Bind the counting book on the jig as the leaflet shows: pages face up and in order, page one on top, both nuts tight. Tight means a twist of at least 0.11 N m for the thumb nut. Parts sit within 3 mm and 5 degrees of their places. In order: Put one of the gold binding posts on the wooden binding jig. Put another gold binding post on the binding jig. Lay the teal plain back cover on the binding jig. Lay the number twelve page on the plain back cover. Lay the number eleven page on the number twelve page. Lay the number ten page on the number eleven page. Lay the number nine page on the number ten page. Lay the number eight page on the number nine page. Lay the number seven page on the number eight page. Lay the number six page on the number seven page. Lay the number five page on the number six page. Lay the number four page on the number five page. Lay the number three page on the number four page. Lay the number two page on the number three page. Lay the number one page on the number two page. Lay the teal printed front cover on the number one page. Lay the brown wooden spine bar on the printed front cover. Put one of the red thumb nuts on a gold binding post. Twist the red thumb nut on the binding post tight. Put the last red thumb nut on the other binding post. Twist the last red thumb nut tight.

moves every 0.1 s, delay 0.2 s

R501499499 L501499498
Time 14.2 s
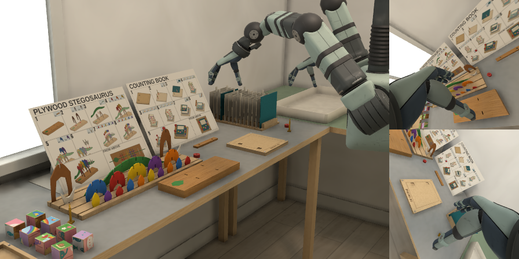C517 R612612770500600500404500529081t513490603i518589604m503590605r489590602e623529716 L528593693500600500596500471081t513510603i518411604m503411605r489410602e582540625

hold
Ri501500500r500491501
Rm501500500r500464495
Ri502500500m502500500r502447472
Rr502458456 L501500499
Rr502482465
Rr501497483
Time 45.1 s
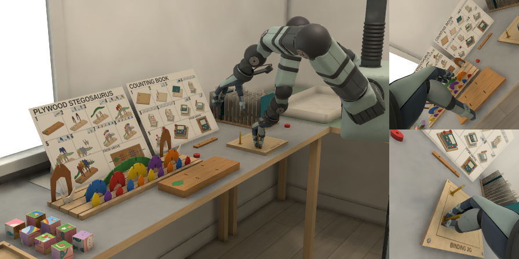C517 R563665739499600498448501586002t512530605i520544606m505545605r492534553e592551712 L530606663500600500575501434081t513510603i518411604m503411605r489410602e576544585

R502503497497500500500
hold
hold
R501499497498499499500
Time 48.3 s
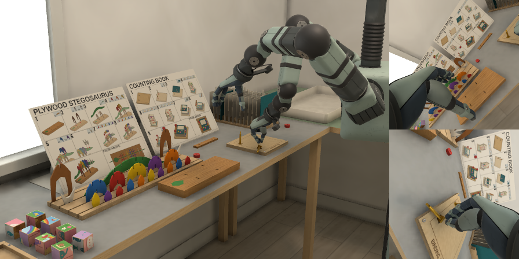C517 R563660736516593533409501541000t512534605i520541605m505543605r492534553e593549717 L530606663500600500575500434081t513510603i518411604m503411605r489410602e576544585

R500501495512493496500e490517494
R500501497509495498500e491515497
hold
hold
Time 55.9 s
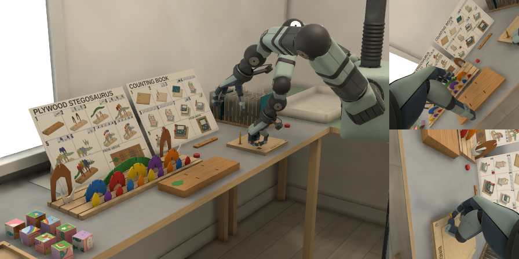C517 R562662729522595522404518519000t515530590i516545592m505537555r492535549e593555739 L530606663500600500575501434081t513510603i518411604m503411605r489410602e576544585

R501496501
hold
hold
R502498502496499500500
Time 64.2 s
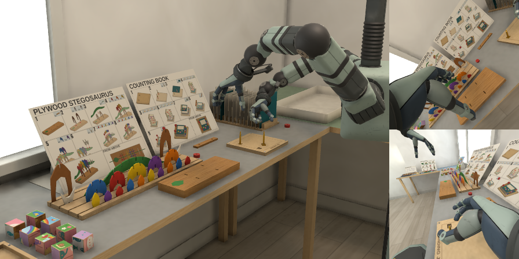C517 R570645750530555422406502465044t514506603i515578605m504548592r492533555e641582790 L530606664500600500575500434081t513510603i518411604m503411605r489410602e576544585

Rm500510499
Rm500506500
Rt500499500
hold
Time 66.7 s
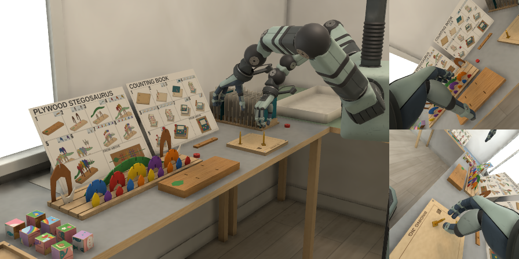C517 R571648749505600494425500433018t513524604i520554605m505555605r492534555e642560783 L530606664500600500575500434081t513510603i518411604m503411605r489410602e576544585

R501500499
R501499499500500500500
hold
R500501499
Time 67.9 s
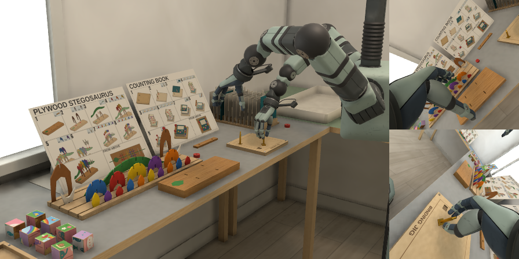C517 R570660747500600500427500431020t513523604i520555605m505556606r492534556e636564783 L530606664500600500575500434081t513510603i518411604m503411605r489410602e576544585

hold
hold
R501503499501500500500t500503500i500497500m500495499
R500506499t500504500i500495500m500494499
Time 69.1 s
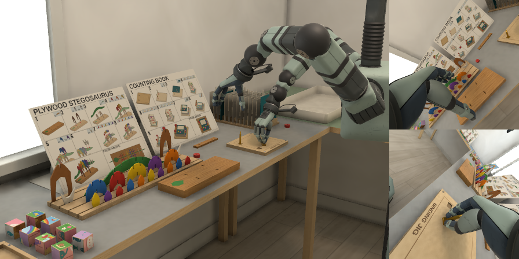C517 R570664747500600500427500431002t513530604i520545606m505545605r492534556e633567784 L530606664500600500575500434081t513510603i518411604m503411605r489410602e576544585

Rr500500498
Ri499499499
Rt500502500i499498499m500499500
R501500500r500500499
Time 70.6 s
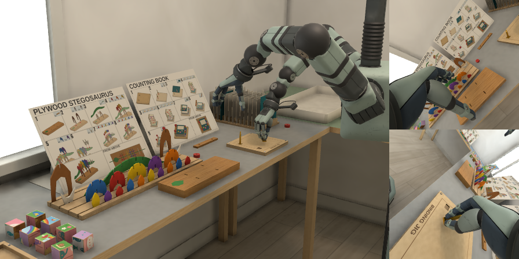C517 R570660747500600501429501429000t513531605i520543605m505543605r492534553e634564783 L530606664500600500575500434081t513510603i518411604m503411605r489410602e576544585

R496495491506484498500
R497497491505483498500
R498498492505484498500
R498500492506484498500
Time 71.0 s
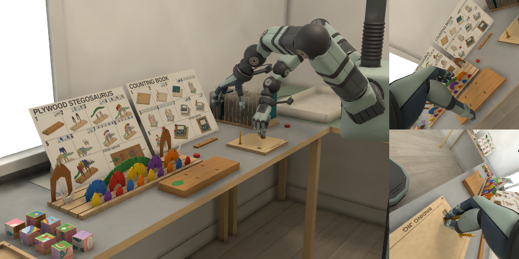C517 R568657743502599510448510415000t513531605i520543605m505543605r492534553e627558778 L530606664500600500575500434081t513510603i518411604m503411605r489410602e576544585

R498502492506484498500
R498503492505483499500e480499486
R498505492505483499500e480500485
R497507493505484498500e478501483
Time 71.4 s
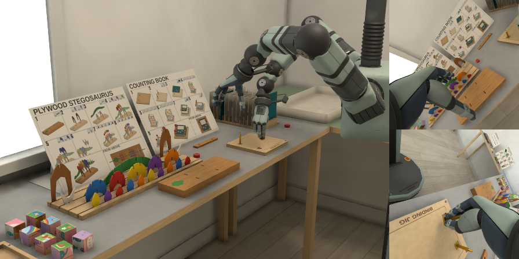C517 R567657741501598519471519406000t513531605i520543605m505543605r492534553e618554771 L530606664500600500575500434081t513510603i518411604m503411605r489410602e576544585

R497509493505485498500
R498508494504488499500
R499506496503491499500
hold
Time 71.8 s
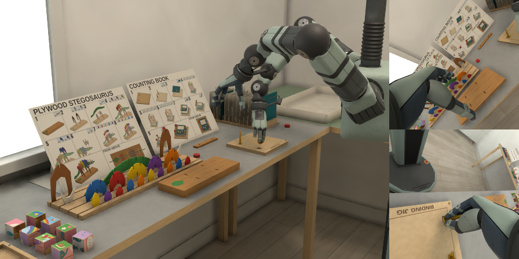C517 R565660738499597526492525404000t513531605i520543605m505543605r492534553e609555764 L530606664500600500575500434081t513510603i518411604m503411605r489410602e576544585

hold
R501500500500500500500
hold
hold
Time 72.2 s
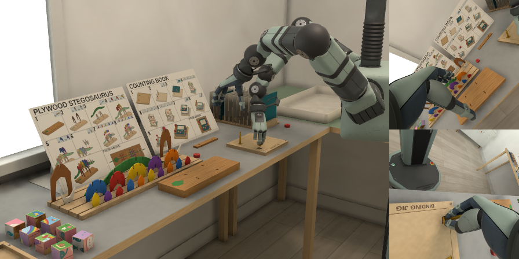C517 R565661737498596528501528404000t513531605i520543605m505543605r492534553e606555761 L530606664500600500575500434081t513510603i518411604m503411605r489410602e576544585

R500502500500500501500
R500505499500500502500
R500505499
R501504500
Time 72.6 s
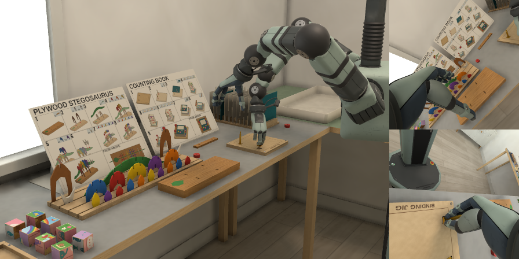C517 R564663737497596528501528404000t513531605i520543605m505543605r492534553e606555761 L530606664500600500575500434081t513510603i518411604m503411605r489410602e576544585

R501504500
R501503499
R501501498
R501501496
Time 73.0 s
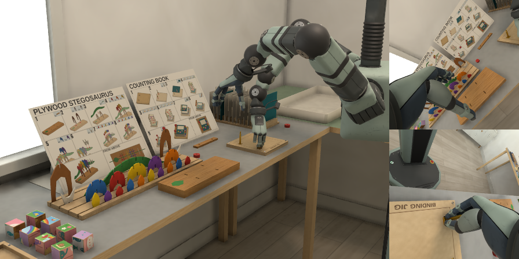C517 R564665737496596528500528404000t513531605i520543605m505543605r492534553e605557761 L530606664500600500575500434081t513510603i518411604m503411605r489410602e576544585

R501501495499500500500
R502501496497500500500
R502500498492500499500
R501501500488500498500
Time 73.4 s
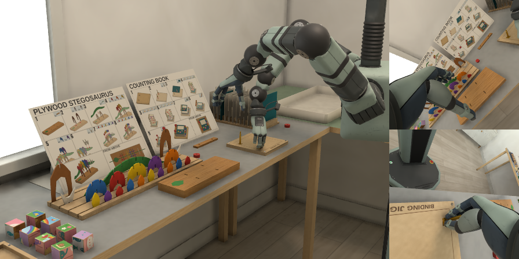C517 R564665736496596528500528404000t512530605i520542605m505542605r492534553e604557761 L530606664500600500575500434081t513510603i518411604m503411605r489410602e576544585

R500502502486500498500
R500502502486500498500
R501502503487500499500
R501501503489500499500
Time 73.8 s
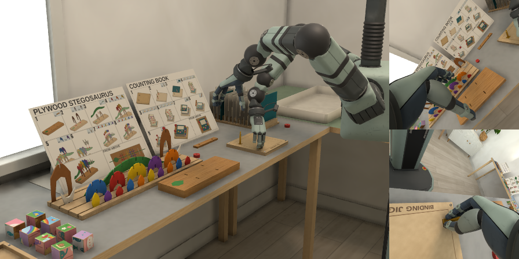C517 R564666736498599513501513401002t512527605i519541605m505542605r492534553e607562766 L530606664500600500575500434081t513510603i518411604m503411605r489410602e576544585

R501501503495500499500
R501502502501500500500
hold
R501501500
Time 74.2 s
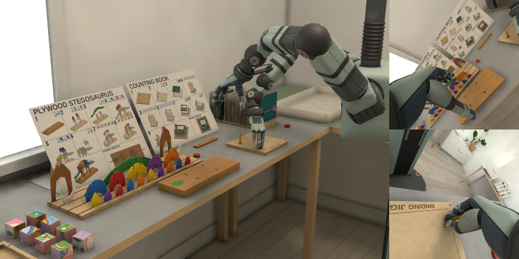C517 R564666737500600498501498400000t512529605i520542605m505542605r492534553e609567771 L530606664500600500575500434081t513510603i518411604m503411605r489410602e576544585

Rm500499499
hold
R501499500
hold
hold
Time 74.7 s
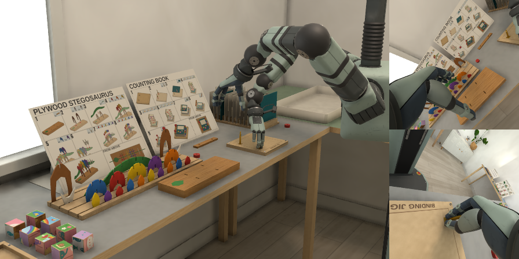C517 R564666737499600500501500400000t512530605i520542605m505543605r492534553e609566771 L530606664500600500575500434081t513510603i518411604m503411605r489410602e576544585

hold
Rm500499500
R501500500t500501500i500499500
R501501500t500499500i500501500m500501500
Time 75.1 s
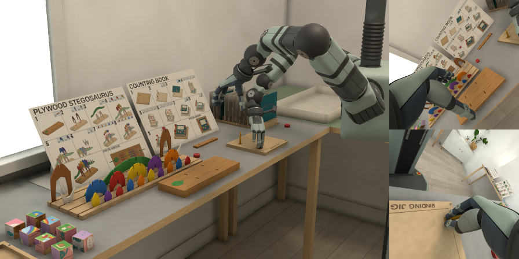C517 R564666737500600500501500400000t512530605i520542605m505543605r492534553e609566771 L530606664500600500575500434081t513510603i518411604m503411605r489410602e576544585

hold
Ri500501500m500501500
Rt500498500i500501500m500501500
Rt500496500i500503500m500503500
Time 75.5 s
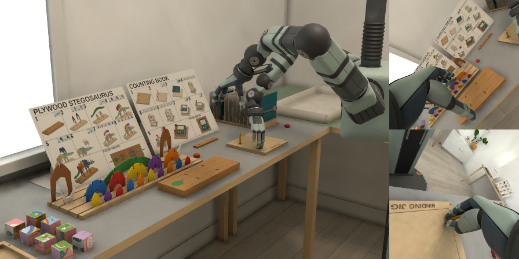C517 R564666737499600500501500400001t512530605i520543605m505544605r492534553e609566771 L530606664500600500575500434081t513510603i518411604m503411605r489410602e576544585

Rt500492500i501509500m500509500
Rt500488500i499512499m500512500r500500501
Rt500488500i500515499m500508500r500500502
Rt500491500i500509500
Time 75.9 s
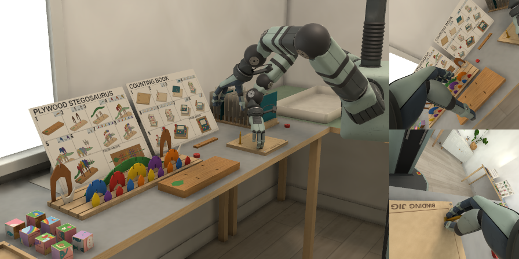C517 R564666737499600500501500400010t512526604i520548605m506550605r492534553e609566771 L530606664500600500575500434081t513510603i518411604m503411605r489410602e576544585

Rt501494500i500501501
Rt500502501i500499501
Rt500502500i500501500
Rt500505500i500501500m500499500r500500499
hold
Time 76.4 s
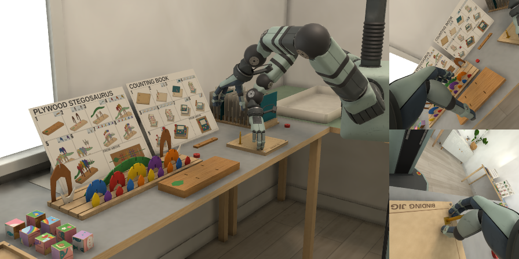C517 R564666737500600500501500400027t513517605i520558605m506555605r492534555e609566771 L530606664500600500575500434081t513510603i518411604m503411605r489410602e576544585

hold
Ri500499500r500500499
hold
R501500499
Rt500502500
R501499499
R501497499t500502500
R501483500t500502500i500499500
R500466500
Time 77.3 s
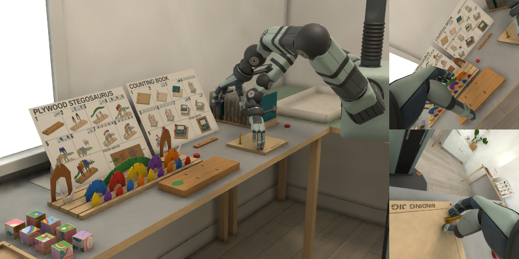C517 R564666737500600500501500400023t513521604i520559605m505554605r492534554e609566771 L530606664500600500575500434081t513510603i518411604m503411605r489410602e576544585

R500462500m500501500r500500502
R502469499i500498500
R501481499i500498500
R500493500
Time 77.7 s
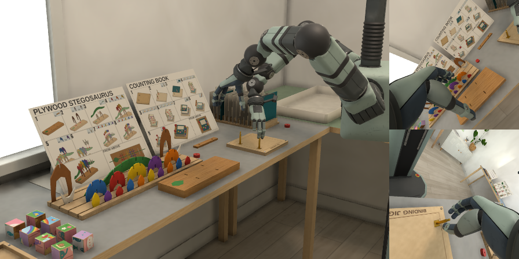C517 R564653737499600500501500400021t513523604i520558605m506555605r492534555e613559770 L530606664500600500575500434081t513510603i518411604m503411605r489410602e576544585

hold
hold
R500489501501502500500t500499500i500501500m500502500
R499478504502505499500t500495500i500505500m500505500
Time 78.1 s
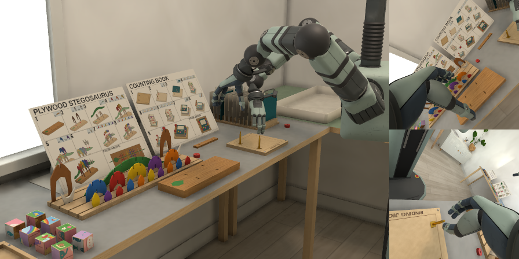C517 R564650737499600500501500400020t513523604i520556605m506555605r492534555e615557770 L530606664500600500575500434081t513510603i518411604m503411605r489410602e576544585

R496479509503511498500t500492500i500508500m500508500
R493485513505516498500t500490500i500510500m500510500
R492488516505518498500t500489500i500511500m500511500
R492489516505518497500t500489500i500511500m500511500
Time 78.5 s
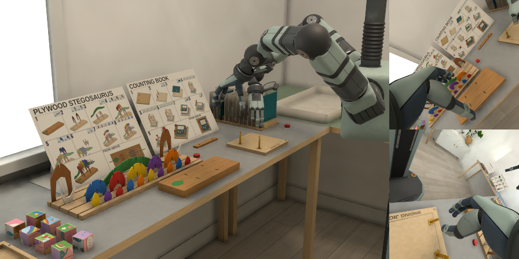C517 R563643740502600503489504401032t513517605i520562605m506562605r492534555e619553770 L530606664500600500575500434081t513510603i518411604m503411605r489410602e576544585

R493489516505518497500t500488500i500511500m500511500
R494489516504518497500t500488500i500511500m500511500
R494489516504518498500t500488500i500509500m500511500e507499503
R495490516504518498500t500489499i500508500m500511500
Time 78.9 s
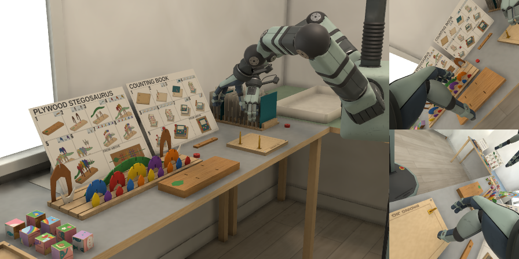C517 R560639747507599509466511407057t513505605i520574606m506574605r492534555e623550770 L530606664500600500575500434081t513510603i518411604m503411605r489410602e576544585

R496490516503519498500t500493498i500506499m500508500
R497491516502519497500t500496499i500505499
R496490516503518498500
R497490516503518498500
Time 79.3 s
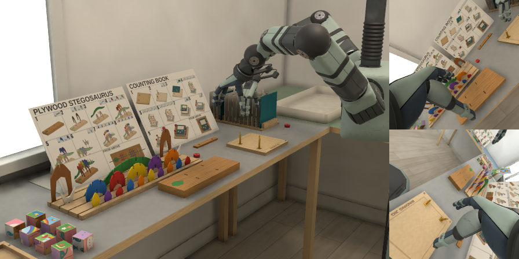C517 R557634755515598510438517423081t513491604i520587605m506588605r492534555e626549771 L530606664500600500575500434081t513510603i518411604m503411605r489410602e576544585

R498491515502518498500
R498492516502519498500
R499492517502519498500
R499492517502518498500
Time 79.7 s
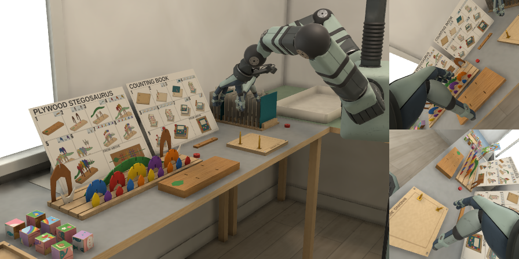C517 R556630761520598509422521441081t512489603i520589604m506589605r492534555e628548771 L530606664500600500575500434081t513510603i518411604m503411605r489410602e576544585

R500492516502518498500
R500493517502519499500
R500493517502519499500
R501493517501518499500
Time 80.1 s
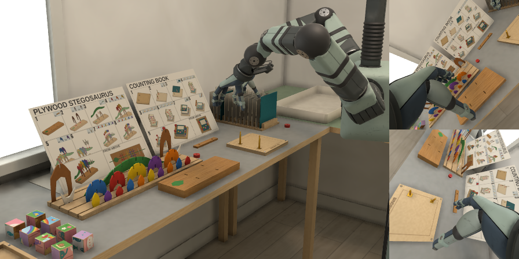C517 R556627770526597504408526469081t512489603i520589604m506589605r492534555e630546770 L530606664500600500575500434081t513510603i518411604m503411605r489410602e576544585

R502493517501518499500
R503493517501519499500
R503494517502519499500
R502494517502518499500
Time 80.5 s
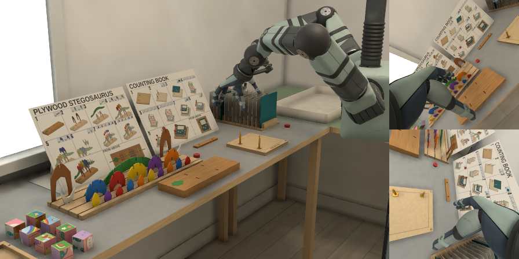C517 R556624778527596498404527497081t512489603i520589604m506589605r492534555e631546770 L530606664500600500575500434081t513510603i518411604m503411605r489410602e576544585

R503494516501518499500
R504494516501519499500e498501501
R504494517502519499500
R505495517502519500500
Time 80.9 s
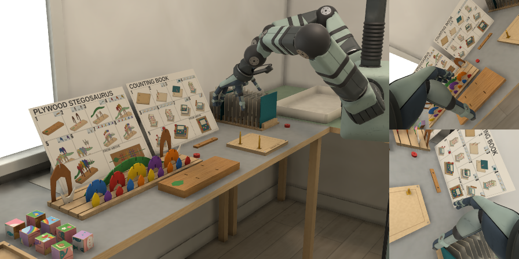C517 R557622785528596491408529525081t512489603i520589604m506589605r492534555e631545769 L530606664500600500575500434081t513510603i518411604m503411605r489410602e576544585

R506496516501518500500
R506496516501518500500
R506496516502519499500
R506496515502519499500
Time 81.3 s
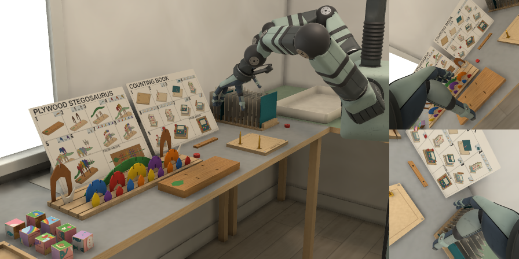C517 R559620793525596485419529550081t512489603i520589604m506589605r492534555e631545770 L530606664500600500575500434081t513510603i518411604m503411605r489410602e576544585

R507496515502519500500
R507497515502518500500
R508497514502518500500
R508497514502519500500
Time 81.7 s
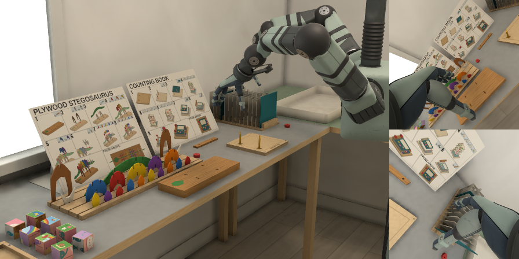C517 R561619799521596481434528570081t512489603i520589604m506589605r492534555e630544769 L530606664500600500575500434081t513510603i518411604m503411605r489410602e576544585

R508498514502519500500
R508498513502519500500
R509499512502518500500
R509499512503518500500
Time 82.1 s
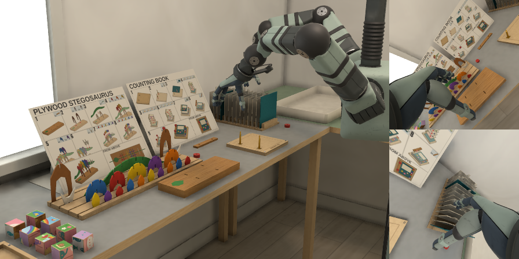C517 R565618806515596478460526588081t512489603i520589604m506589605r492534555e627545768 L530606664500600500575500434081t513510603i518411604m503411605r489410602e576544585

R509499512503519500500
R510499511503519500500
R510500510503518499500
R510501509503518500500
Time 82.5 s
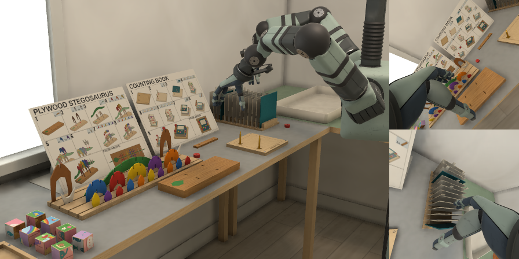C517 R568618812508597478487523596081t512489603i520589604m506589605r492534555e624546767 L530606664500600500575500434081t513510603i518411604m503411605r489410602e576544585

R510502508503518500500
R511502508503519500500
R511502507503519499500e485504492
R511503507504518499500e483503489
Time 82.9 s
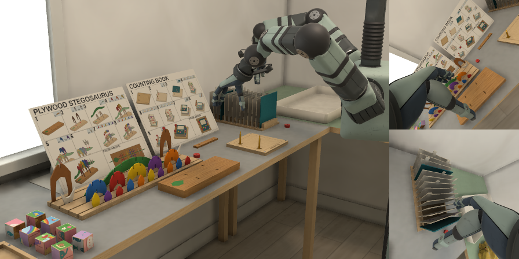C517 R572619816503598481515519597081t512489603i520589604m506589605r492534555e621547766 L530606664500600500575500434081t513510603i518411604m503411605r489410602e576544585

R510503506504518499500e484504491
R511504505504518499500e484506493
R512505504504518499500e485507493
R512505504504518499500e484508493
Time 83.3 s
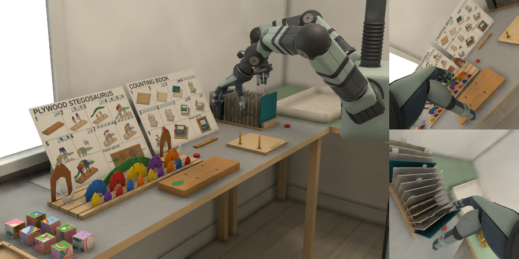C517 R576620819499599486542513590081t512489603i520589604m506589605r492534555e615548763 L530606664500600500575500434081t513510603i518411604m503411605r489410602e576544585

R512505503505518499500e484509493
R512506502505518498500e484511493
R513506501505518498500e484512494
R512506501505518498500e485512494
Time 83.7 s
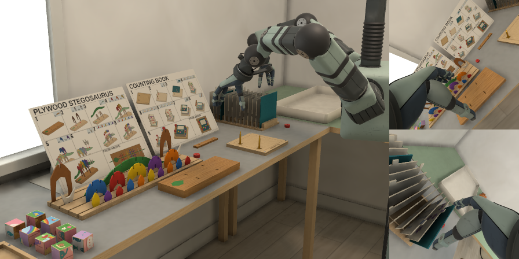C517 R581623822498600493565507575081t512489603i520589604m506589605r492534555e609551761 L530606664500600500575500434081t513510603i518411604m503411605r489410602e576544585

R510505500504514499500e486511496
R508504500503510499500
R505502500501505499500
hold
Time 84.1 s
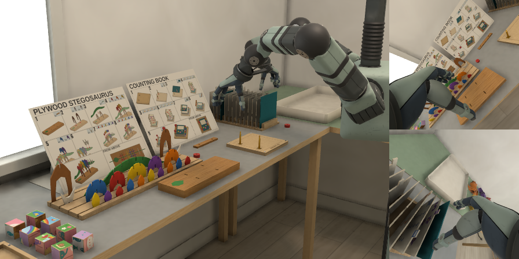C517 R585626822500600499581501558081t512489603i520589604m506589605r492534555e604555758 L530606664500600500575500434081t513510603i518411604m503411605r489410602e576544585

hold
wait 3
R501498498
hold
hold
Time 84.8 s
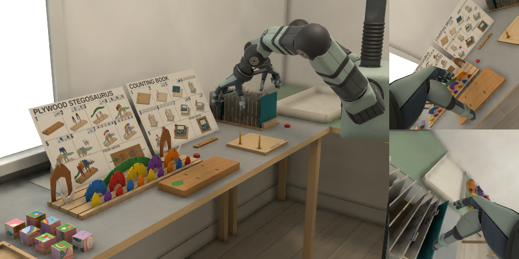C517 R586626823500600500583500556081t512489603i520589604m506589605r492534555e603557758 L530606664500600500575500434081t513510603i518411604m503411605r489410602e576544585

hold
R502508497
R503515496
R503516497
R501514498501500501500
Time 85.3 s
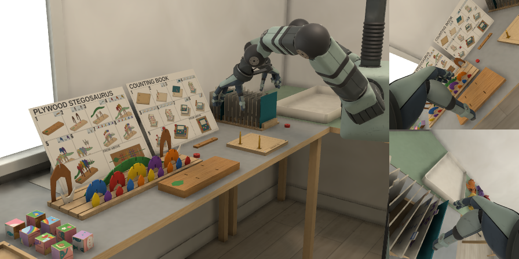C517 R586626822500600500583500556081t512489603i520589604m506589605r492534555e603556759 L530606664500600500575500434081t513510603i518411604m503411605r489410602e576544585

R501513498
R501511498
R501506499
hold
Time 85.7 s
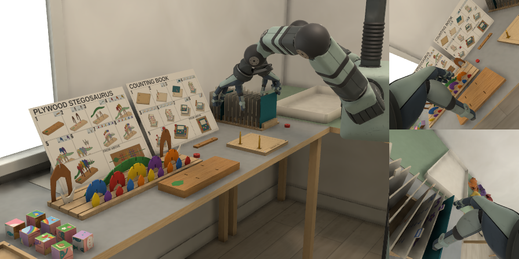C517 R586634821500600501583500556081t512489603i520589604m506589605r492534555e604558761 L530606664500600500575500434081t513510603i518411604m503411605r489410602e576544585

hold
hold
R502499500500497500500
R502500500500493500500
